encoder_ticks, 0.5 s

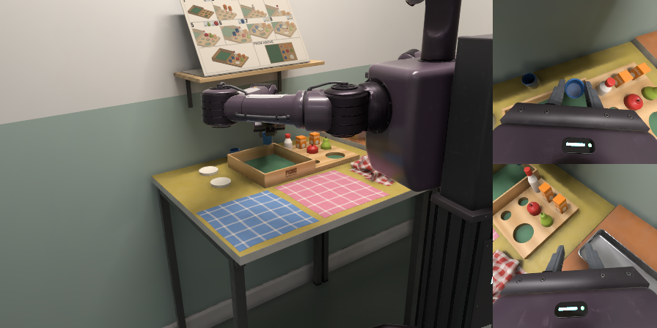R joints 101 49 -104 77 -48 28 68, 656 -201 118, 32 56 -76, 87 -49 1, 41. L joints 91 54 -96 101 -38 -24 111, 668 187 106, 74 -19 -64, -25 -97 0, 37. Torso joints 600. Base. Camera -700 697 539, 89 -27 -35, -31 -95 -6
3197,2609,861,2921,1498,2361,2821,41,3082,2666,953,3192,1611,1773,3310,37,600,0,0,2048

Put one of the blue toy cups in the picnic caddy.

3196,2608,861,2919,1498,2362,2820,41,3125,2698,947,3254,1546,1926,3227,33,600,0,0,2048
